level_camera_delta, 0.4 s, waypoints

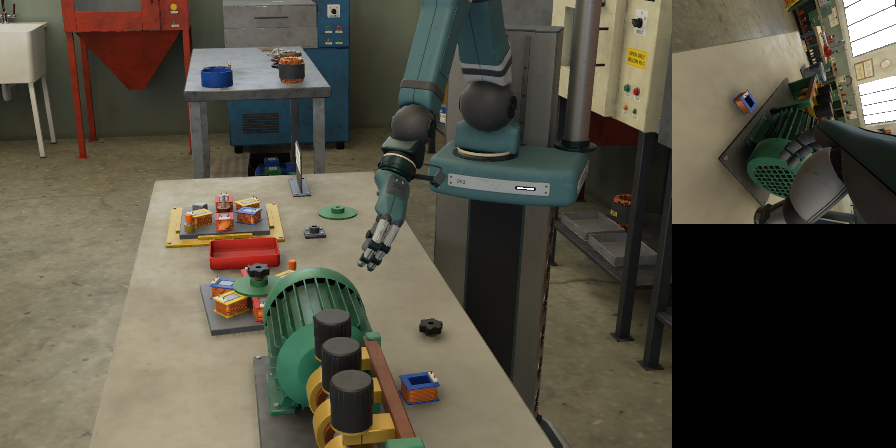R 53 512 1302, -45 89 0, 1 1 -100, 62, tips 15 9 124, 21 86 126, 4 86 126. Base. Camera 681, 0 33 94, 100 1 0

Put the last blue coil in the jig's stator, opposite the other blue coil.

R562560369499477500499t500500500i500500500m500500500 B500500500
